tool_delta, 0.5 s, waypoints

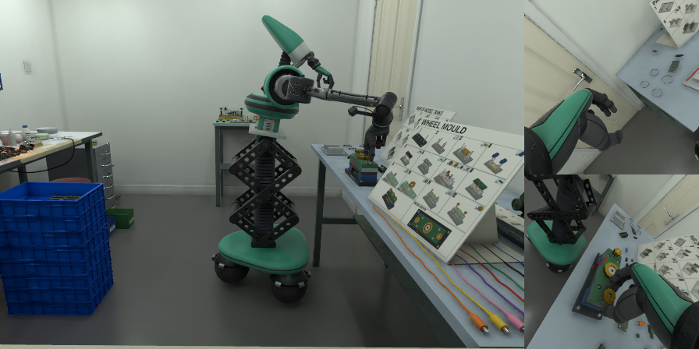R 397 258 1231, 1 100 1, 12 -1 99, 31, tips 15 24 125, 24 69 126, 6 70 126, -10 40 66, -21 39 59. L 384 40 2194, 1 100 0, -97 1 25, 36, tips 15 -21 124, 24 -72 125, 6 -73 126, -10 -40 66, -21 -39 60. Base. Camera 1164, 0 26 97, 100 -2 0

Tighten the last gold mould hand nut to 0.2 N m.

R500501500500500520474t501518496i498487497m500490497r500501497l500501497 L500500500500500500499t500500500i500500500m500501500r500500499l500500500 B500500500
